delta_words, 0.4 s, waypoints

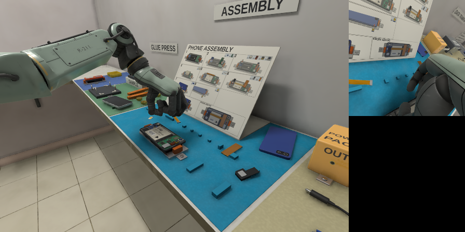R -33 243 510, 0 100 -1, 96 0 -28, 14, tips 22 32 129, 23 78 130, 8 52 90, -13 49 80. Camera 301, -2 43 90, 100 4 0

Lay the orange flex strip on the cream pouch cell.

R right 16 down 8 away 29 tipaway 1 ccw 12 close 3t501501499i501493499m500500498r500500498
